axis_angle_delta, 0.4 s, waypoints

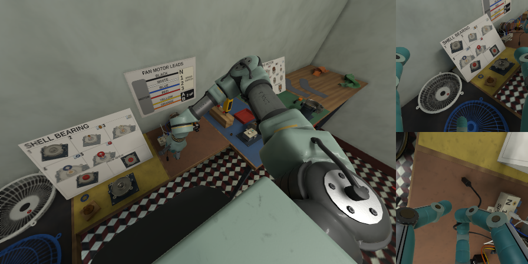R 486 -147 102, 28 15 -95, 94 -22 25, 9, tips 0 -24 147, 1 -3 140, -7 6 146. L 283 511 375, 80 -54 -25, -50 -84 21, 142, tips 0 82 147, 71 -41 147, -71 -41 147. Base. Head -33 48. Camera 90 -41 676, 57 -37 -74, -54 -84 0

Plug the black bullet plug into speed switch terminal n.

right position: -0.8 -3.5 -4.2; rotation: 0.00 0.02 1.00 8.0; gripper: 0.0; thumb: 0.0 0.0 0.0; index: -0.1 0.4 0.1; middle: 0.6 -0.5 -0.4
left position: 0.0 0.0 0.0; rotation: 0.76 -0.63 0.17 0.1
base: 0.0 0.0 0.0
head: 0.1 0.0
